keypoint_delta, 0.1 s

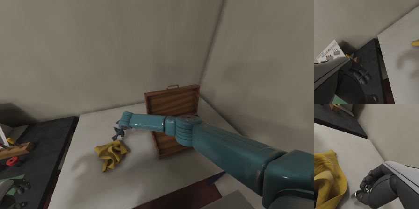R -227 573 389, 0 100 0, -74 0 67, 10, tips 16 35 124, 24 58 125, 6 62 125. L -479 494 75, -6 100 6, 64 9 -77, 36, tips 15 -22 124, 24 -72 125, 6 -72 125. Base. Camera 1439, 0 64 77, 100 0 0

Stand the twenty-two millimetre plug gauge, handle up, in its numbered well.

R511458500493500507508500494t500508497i499498499m500494498 L500499500503501496498500503t500500500i500500500m500500500 B500500500
